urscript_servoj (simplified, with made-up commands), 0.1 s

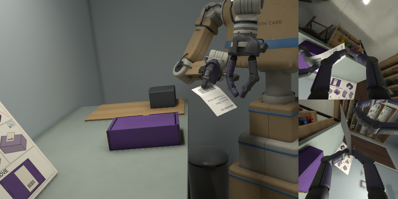R joints 40 12 -76 107 45 -51 0, 512 9 165, 90 39 -20, 6 34 94, 0, tips 0 -5 145, 0 6 146. L joints 114 6 -110 76 -72 15 61, 497 114 156, 21 -3 -98, 17 99 0, 5, tips 0 11 146, 0 -10 146. Torso joints 442. Base. Camera 1160 513 344, -63 -74 -24, -73 67 -11
right: servoj([0.6926, 0.2085, -1.3284, 1.8705, 0.7877, -0.8827, 0.0086])
right: rq_move(255)
right: set_thumb([0.000, -0.005, 0.145])
right: set_index([0.000, 0.006, 0.146])
left: servoj([1.9924, 0.1029, -1.9203, 1.3258, -1.2565, 0.2573, 1.0672])
left: rq_move(246)
left: set_thumb([0.000, 0.011, 0.146])
left: set_index([0.000, -0.010, 0.146])
set_torso([0.442])
set_base([0.000, 0.000, 0.0000])

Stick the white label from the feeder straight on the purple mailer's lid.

right: set_thumb([0.000, 0.006, 0.139])
right: set_index([0.000, -0.015, 0.134])
left: rq_move(245)
left: set_thumb([0.000, 0.010, 0.146])
left: set_index([0.000, -0.011, 0.147])
set_base([0.000, 0.000, -0.0014])
